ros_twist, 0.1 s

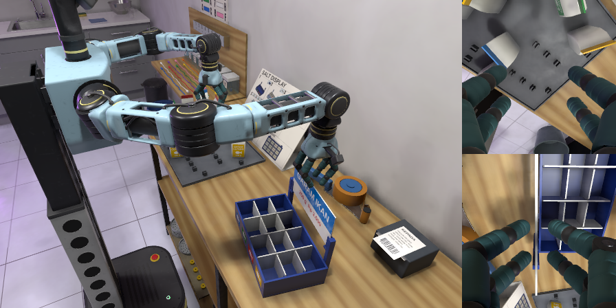R 529 -497 246, -2 0 -100, -98 19 2, 16, tips 19 -16 131, 19 17 131, -19 16 131, -19 -16 131. L 470 48 242, 0 -1 -100, 65 -76 1, 58, tips 19 36 131, 19 -39 131, -19 -39 131, -19 39 131. Base. Camera 62 -974 768, 35 74 -57, 90 -44 -1

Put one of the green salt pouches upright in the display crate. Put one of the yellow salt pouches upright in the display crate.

right_twist: {linear: {x: -0.074, y: 0.213, z: 0.011}, angular: {x: -0.01, y: -0.01, z: 0.52}}
right_gripper: {position: 0.016}
right_thumb: {thumb_x: 0.000, thumb_y: 0.000, thumb_z: 0.000}
right_index: {index_x: 0.000, index_y: 0.000, index_z: 0.000}
right_middle: {middle_x: 0.000, middle_y: 0.000, middle_z: 0.000}
right_ring: {ring_x: 0.000, ring_y: 0.000, ring_z: 0.000}
left_twist: {linear: {x: 0.047, y: 0.224, z: -0.062}, angular: {x: 0.02, y: -0.01, z: -1.84}}
left_gripper: {position: 0.038}
left_thumb: {thumb_x: 0.000, thumb_y: -0.038, thumb_z: 0.000}
left_index: {index_x: 0.000, index_y: 0.036, index_z: 0.000}
left_middle: {middle_x: 0.000, middle_y: 0.039, middle_z: 0.000}
left_ring: {ring_x: 0.000, ring_y: -0.036, ring_z: 0.000}
cmd_vel: {linear: {x: 0.000, y: 0.000}, angular: {z: 0.00}}
